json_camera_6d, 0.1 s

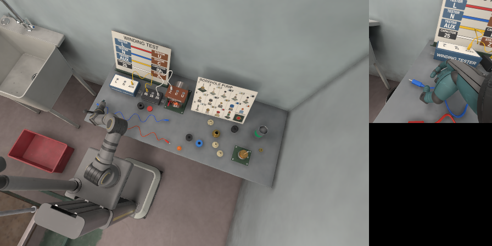R -605 -122 1474, -51 -2 86, 50 -82 28, 15, tips 14 20 90, 14 58 91, 5 37 62. Base. Camera 1416, 2 -31 -95
{"arm": {"position": [-0.605, -0.122, 1.474], "rotation": [-0.701, -0.567, -0.433, 0.496, -0.824, 0.275], "gripper": 0.015, "thumb": [0.014, 0.020, 0.090], "index": [0.014, 0.058, 0.091], "middle": [0.005, 0.037, 0.062]}, "base": [0.000, 0.000, 0.000]}

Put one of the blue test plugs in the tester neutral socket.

{"arm": {"position": [-0.607, -0.121, 1.483], "rotation": [-0.701, -0.567, -0.433, 0.496, -0.824, 0.275], "gripper": 0.014, "thumb": [0.014, 0.020, 0.090], "index": [0.014, 0.058, 0.092], "middle": [0.005, 0.037, 0.062]}, "base": [0.000, 0.000, 0.000]}
